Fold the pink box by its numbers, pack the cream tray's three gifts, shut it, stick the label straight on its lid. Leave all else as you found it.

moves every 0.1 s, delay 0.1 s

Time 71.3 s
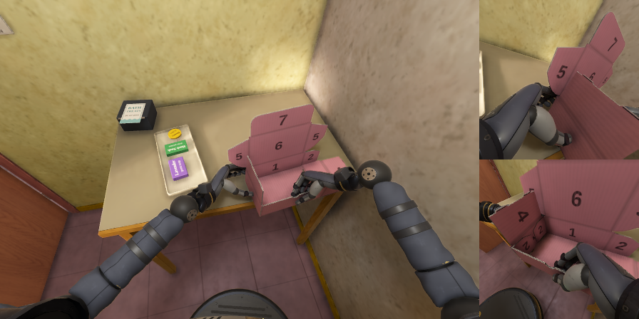C553 R546653327452579463454514588000t514539624i524552625m504552625r487551621l473549609e604620249 L509649341590540515512510401074t510499624i521408626m504411625r487413621l472412609e420631246 E503552

L499504493503478500500t505484501i500508500m500503500r500502500l500501500
Rt505533483i497484493 L501503493504481501500t506476499i499513500m500504500
Rt505532483i498482491r501499500 L502501493506487503500t506481497i499514499m500510499r500506500l500506500
Ri499479489 L502498493509493504500t505483496i500515498m500513499r500507500l500507500e519496482
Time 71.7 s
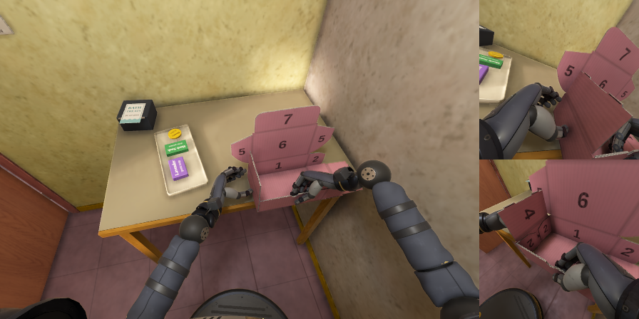C553 R544653327451579463454513588000t514541624i518554625m504553625r487550621l473549609e604620249 L507649339582539542539515409043t511476624i521419626m504417625r487415621l472413609e449634221 E503552

Ri502476488 L501498494509498505500t503511502i501501500m500504501r500506500
Ri501477489 L500500496t501520503m500499501
Ri498481491 Lt502524504
L502502499500499500500t503522502
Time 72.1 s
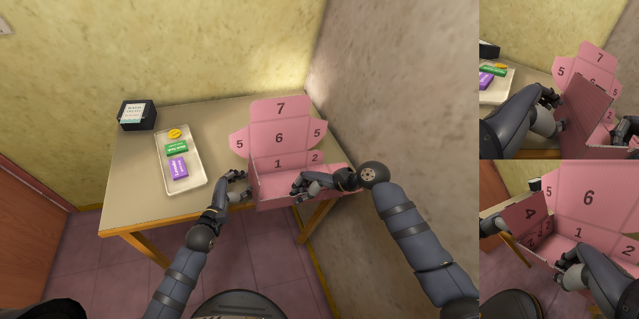C553 R545653327451579463454513588000t515540624i521553625m504552625r488550621l473549609e604620248 L507648337579538548540526412035t513474623i521424625m504423625r487422621l472420609e449633219 E503552

Lt504520501
R500500500500500500500i499480491 L500500500500500500500t505519501
Lt506518501
Lt507513500
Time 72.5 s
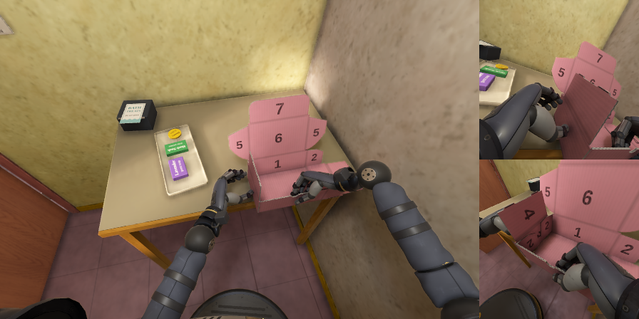C553 R545653327451579463455513588000t514540624i520553625m504552625r487550621l473549609e604620248 L507647337579538548540526412047t512485624i521423625m504423625r487422621l472420609e448633219 E503552

Ri498482491r500498499 Lt507508500
Lt507506500
Ri497484492 Lt507504500
Ri496486493r500499500 Lt507502500
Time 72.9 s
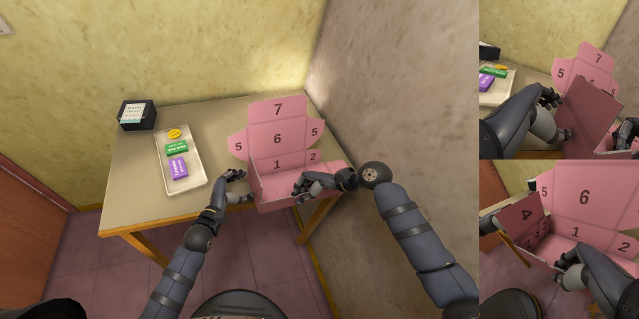C553 R546653327452579463455513588000t515540624i524553625m504552625r487550621l473549609e604620248 L506647337579538548540527412053t513491625i521423625m504423625r487422621l472420609e447634219 E503552

Ri495488494 Lt507501500
R494499499500499501500i496486494 L506501497503500502500t507500500
R492498499500499502500i498481491r501498499 L510501493508501505500t507500500
R491498499i497482492 L511500491510501506500t507501501
